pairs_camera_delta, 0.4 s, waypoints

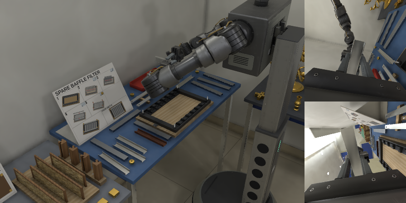R 93 -239 1970, -57 45 -69, 1 84 54, 29. L 129 -214 1932, 57 -45 69, 1 84 54, 32. Base. Camera 1949, -1 -84 -54

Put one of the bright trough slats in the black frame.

R: position x=+0 y=+0 z=+0 grip=+12 | L: position x=+0 y=+0 z=+0 grip=-32
